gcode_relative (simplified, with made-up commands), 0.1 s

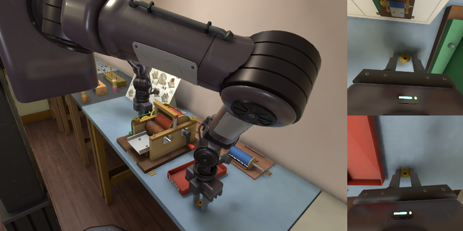R 318 -328 875, 0 0 -100, -1 -100 0, 25. L 431 204 875, -1 0 -100, -1 -100 0, 38. Base. Camera -40 -611 1444, 55 67 -49, 78 -62 4

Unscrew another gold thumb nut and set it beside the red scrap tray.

T1 G91 G1 X0.0 Y0.0 Z0.0 A0.0 B0.0 C0.0 S38.1
